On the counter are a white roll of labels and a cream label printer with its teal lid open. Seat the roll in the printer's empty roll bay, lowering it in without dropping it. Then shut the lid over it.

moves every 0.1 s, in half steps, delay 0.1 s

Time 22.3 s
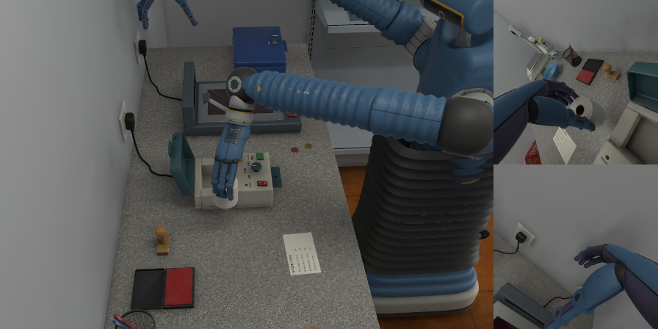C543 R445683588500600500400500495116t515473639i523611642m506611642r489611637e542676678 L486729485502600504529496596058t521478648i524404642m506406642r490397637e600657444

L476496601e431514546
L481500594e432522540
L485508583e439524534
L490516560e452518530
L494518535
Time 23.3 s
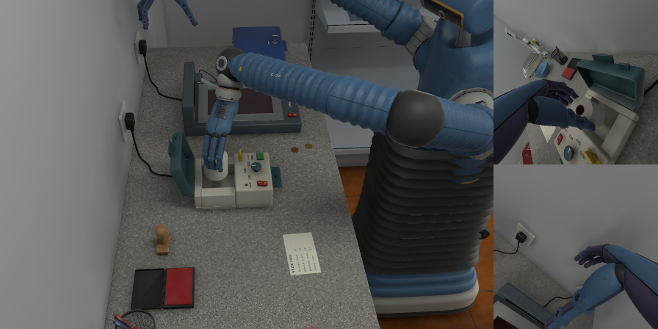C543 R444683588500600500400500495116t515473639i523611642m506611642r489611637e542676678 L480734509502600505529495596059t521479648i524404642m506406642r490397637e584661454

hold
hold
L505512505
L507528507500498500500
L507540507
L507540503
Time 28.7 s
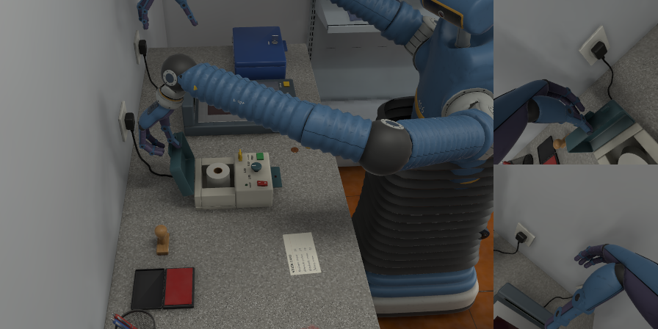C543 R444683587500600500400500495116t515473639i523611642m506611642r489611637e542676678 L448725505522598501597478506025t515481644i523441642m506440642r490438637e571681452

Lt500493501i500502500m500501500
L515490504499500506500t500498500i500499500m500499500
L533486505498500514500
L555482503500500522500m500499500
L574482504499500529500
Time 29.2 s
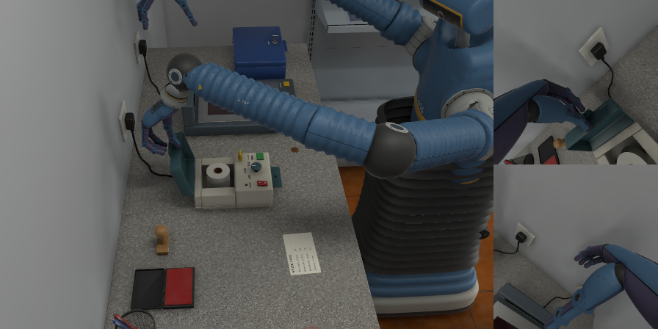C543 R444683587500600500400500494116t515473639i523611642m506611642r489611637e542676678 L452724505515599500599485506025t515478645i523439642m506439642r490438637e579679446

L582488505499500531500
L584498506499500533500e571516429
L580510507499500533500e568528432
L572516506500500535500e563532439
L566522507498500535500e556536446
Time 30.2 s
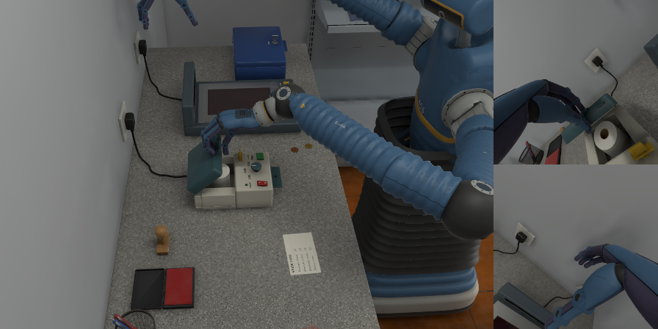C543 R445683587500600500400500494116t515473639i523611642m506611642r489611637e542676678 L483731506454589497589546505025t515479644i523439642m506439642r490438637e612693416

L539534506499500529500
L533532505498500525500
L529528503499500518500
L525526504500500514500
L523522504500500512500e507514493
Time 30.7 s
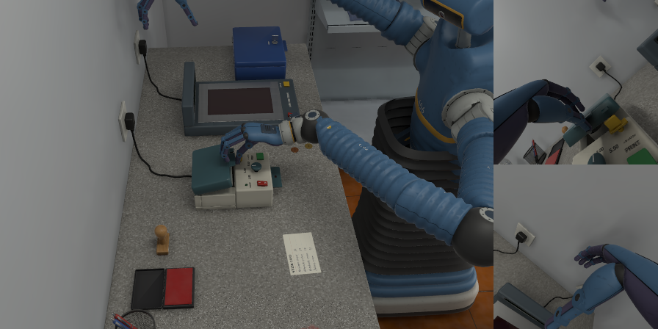C543 R445683588500600500400500494116t515473639i523611642m506611642r489611637e542676678 L491739507436577496577564505025t515479644i523439642m506439642r490438637e617704411

L521516503499500508500e506504497
L517508503499500504500e504502497
Le498502500
hold
hold
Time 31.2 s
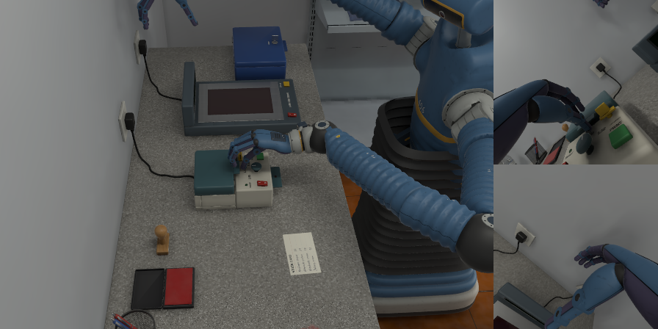C543 R445683588500600500400500495116t515473639i523611642m506611642r489611637e542676678 L494742507432573496573568505025t515479644i523439642m506439642r490438637e618704410

hold
L508478501t500502500i500498500m500498500r500498500
L512458502t500505500i500495500m500494500r500495500
L517444503500500498500t500508500i500492500m500491500r500492500
L521440505499500496500t500510499i500490500m500490500r500490500
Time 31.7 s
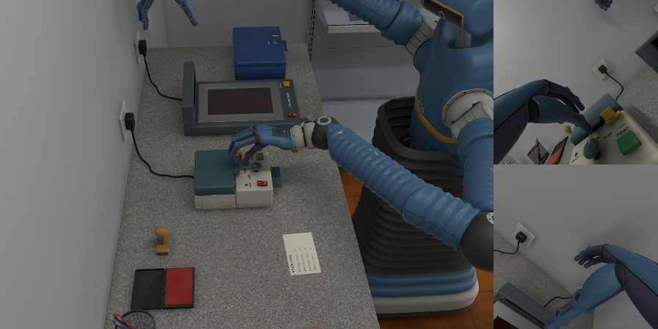C543 R445683587500600500400500495116t515473639i523611642m506611642r489611637e542676678 L497735507433574496574567505039t515485644i523432642m506431642r490431637e620702410

L529430503500500490500t500511499i500490500m500490500r500489500
L535424504501500484500t500511499i500489500m500490500r500489500
L535424504501500482500t500512498i500489500m500490500r500490500
L533432505501500484500t500511498i500489500m500490500r500490500
L525448504500500488500t500509498i500492500m500492500r500492500e509482503
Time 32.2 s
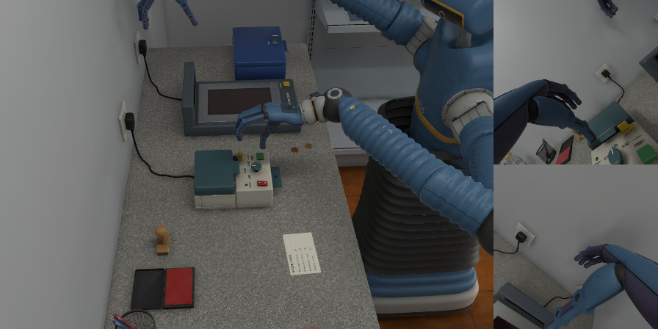C543 R445683588500600500400500495116t515473639i523611642m506611642r489611637e542676678 L504719508442582497581558505070t515500643i523415642m506416642r490415638e627693410

L517464503499500492500m500495500
L509480503499500494500
hold
hold
hold
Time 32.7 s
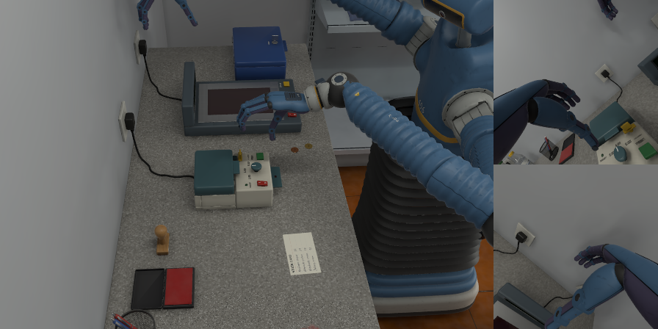C543 R444683587500600500400500494116t515473639i523611642m506611642r489611637e542676678 L507715508446584496584554505079t515505642i523411642m506411642r490411638e628691411

hold
hold
hold
hold
hold
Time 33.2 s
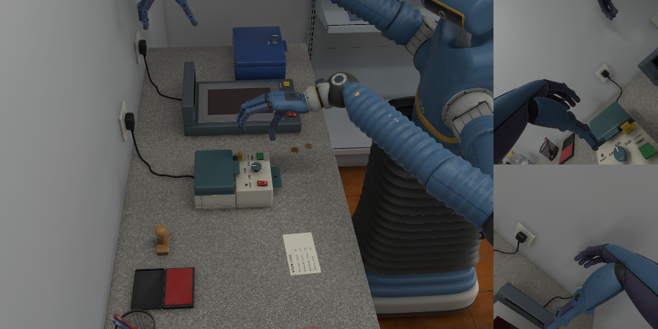C543 R445683587500600500400500494116t515473639i523611642m506611642r489611637e542676678 L507715508446584496584554505079t515505642i523411642m506411642r490411638e628691411

hold
hold
hold
hold
hold
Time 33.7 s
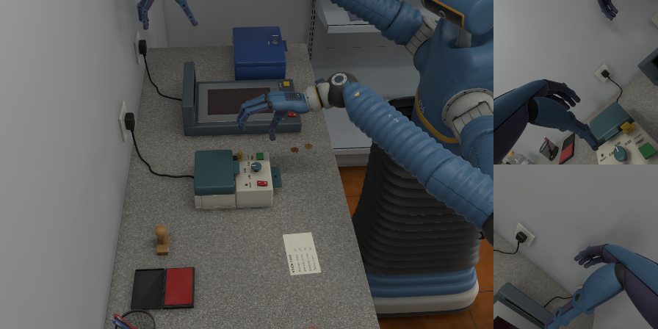C543 R445683587500600500400500494116t515473639i523611642m506611642r489611637e542676678 L507715508446584496584554505079t515505642i523411642m506411642r490411638e628691411

done
